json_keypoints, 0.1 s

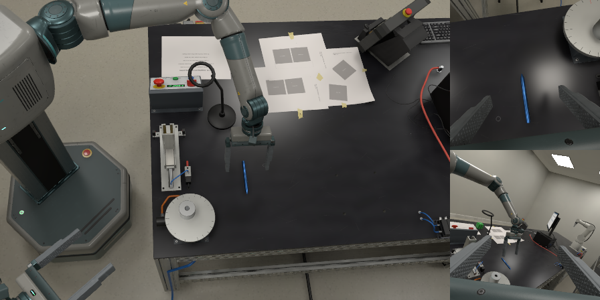R 593 -147 451, 9 99 -7, 95 -6 31, 128. L 670 414 100, 25 -28 -93, -71 -70 2, 128. Camera 935 -182 1573, -22 36 -90, 77 64 7
{"right": {"points": [582.8, -266.5, 460.1, 522.9, -142.9, 428.5, 663.3, -151.7, 474.4]}, "left": {"points": [640.5, 447.9, 211.2, 617.9, 362.3, 101.5, 723.0, 466.5, 98.3]}}

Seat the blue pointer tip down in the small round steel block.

{"right": {"points": [582.7, -266.4, 460.0, 522.8, -142.7, 428.4, 663.1, -151.5, 474.6]}, "left": {"points": [638.7, 454.5, 207.6, 614.8, 372.0, 95.8, 721.6, 474.4, 95.3]}}
